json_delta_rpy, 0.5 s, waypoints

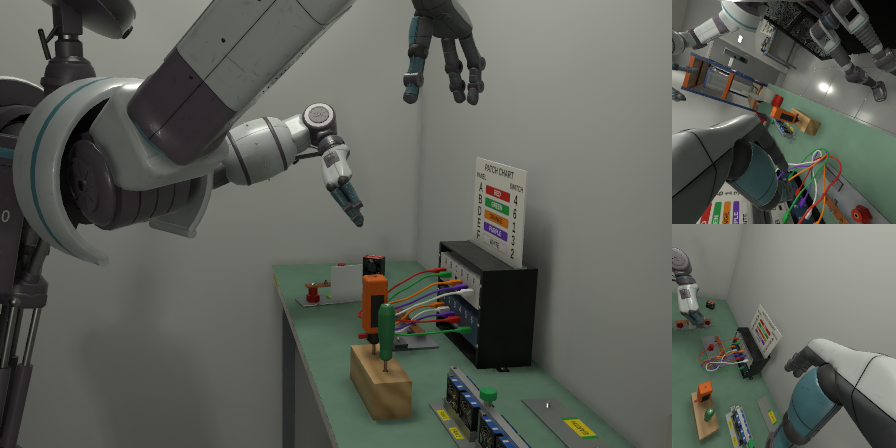R 500 -334 1456, 0 0 -100, 100 0 0, 119, tips 21 -14 152, 30 130 154, 6 130 155. L 782 79 1165, 34 -37 -86, 74 68 0, 6, tips 21 -39 153, 24 -77 155, 8 -54 92. Base. Camera -442 -1000 1470, 72 67 -19, 69 -73 2

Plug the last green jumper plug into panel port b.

{"right": {"position": {"x": 0.3, "y": -0.2, "z": 0.1}}, "left": {"position": {"x": -4.0, "y": 4.8, "z": 3.4}, "rotation": {"roll": 0.7, "pitch": 1.2, "yaw": -0.7}, "thumb": {"thumb_x": 0.3, "thumb_y": -0.6, "thumb_z": -0.5}, "index": {"index_x": 0.0, "index_y": 0.1, "index_z": 0.0}, "middle": {"middle_x": 0.0, "middle_y": 0.0, "middle_z": 0.6}}}
